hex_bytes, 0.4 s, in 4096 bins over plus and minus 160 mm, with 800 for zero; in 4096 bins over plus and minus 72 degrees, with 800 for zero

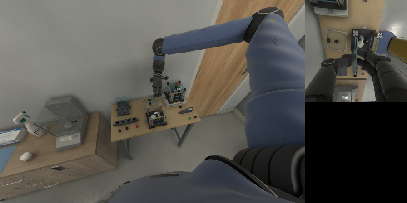R 21 581 595, -6 100 -7, 25 -5 -97, 0, tips 0 -10 176, 15 10 177, -15 10 178. Base. Head -14 48. Camera 857, 0 75 67, 100 0 0

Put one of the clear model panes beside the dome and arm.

8117FB8C77FC8017FFFFF8008008008008008008008008007FF7FF7FE800800
